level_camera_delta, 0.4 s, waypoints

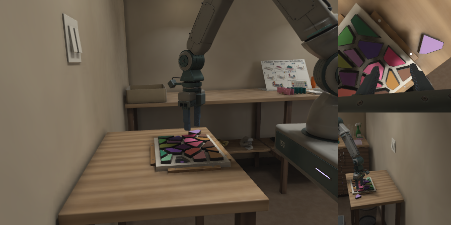R 75 223 871, 0 100 0, 57 0 82, 58. Base. Camera 288, -1 20 98, 100 3 0

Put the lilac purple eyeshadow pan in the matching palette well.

R521501591500527500500 B500500500
